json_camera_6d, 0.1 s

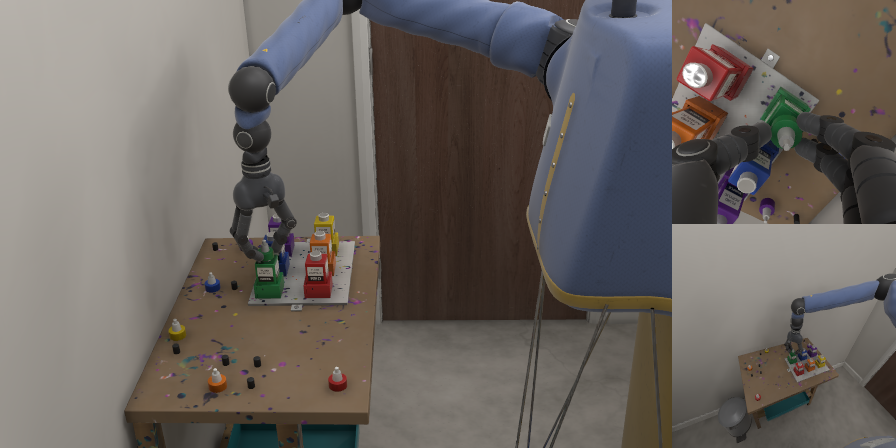R -152 51 1710, 6 89 46, -90 25 -35, 24, tips 0 -24 176, 15 23 178, -15 23 178. Base. Camera 946, -6 -89 -46
{"arm": {"position": [-0.152, 0.051, 1.710], "rotation": [0.425, 0.394, -0.815, -0.903, 0.247, -0.351], "gripper": 0.024, "thumb": [0.000, -0.024, 0.176], "index": [0.015, 0.023, 0.178], "middle": [-0.015, 0.023, 0.178]}, "base": [0.000, 0.000, 0.000]}

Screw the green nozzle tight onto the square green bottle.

{"arm": {"position": [-0.152, 0.055, 1.710], "rotation": [0.270, 0.428, -0.863, -0.961, 0.179, -0.211], "gripper": 0.010, "thumb": [0.000, -0.011, 0.172], "index": [0.015, 0.013, 0.175], "middle": [-0.015, 0.013, 0.175]}, "base": [0.000, 0.000, 0.000]}
